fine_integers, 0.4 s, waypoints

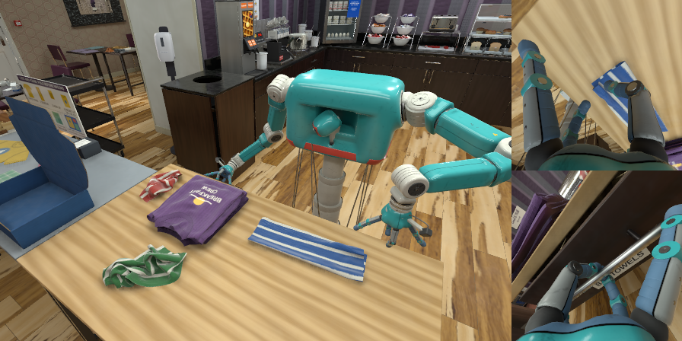R 191 -573 721, 99 -2 -14, -14 1 -99, 0, tips 0 0 119, 97 0 107, 0 9 122, -91 0 113. L 422 293 959, 0 0 -100, 98 19 0, 33, tips 0 23 123, 91 0 113, 0 -23 123, -96 0 108. Base. Camera 1112 249 1590, -71 -44 -55, -51 86 -2
19106,-57260,72104,-12912,13297,-11509,0,0,43,11903,9717,0,10739,0,883,12221,-9132,0,11286,42244,29267,95904,19971,24248,-83,3259,0,2311,12313,9104,0,11299,0,-2288,12341,-9602,0,10833,0,0,0

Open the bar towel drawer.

18033,-57408,72139,-12910,13364,-11448,0,0,1441,10750,9187,0,11190,0,-2160,9671,-8643,0,11611,42196,29273,95923,19967,24244,-78,3210,0,2294,12308,9471,0,10952,0,-2288,12292,-9589,0,10848,4,0,-6
